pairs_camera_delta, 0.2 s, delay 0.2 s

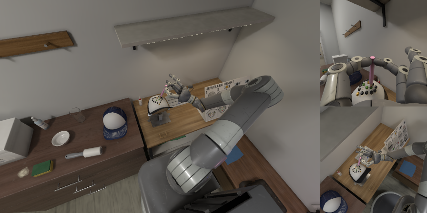R 40 -136 858, -89 -46 -2, 33 -66 68, 3, tips 0 -17 158, 30 94 176, 0 9 161, -30 95 177. Camera 1709, 0 -60 -80

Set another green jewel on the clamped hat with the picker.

position x=+1 y=-4 z=-5 grip=-3 thumb thumb_x=+0 thumb_y=+8 thumb_z=-5 middle middle_x=+0 middle_y=-14 middle_z=-9
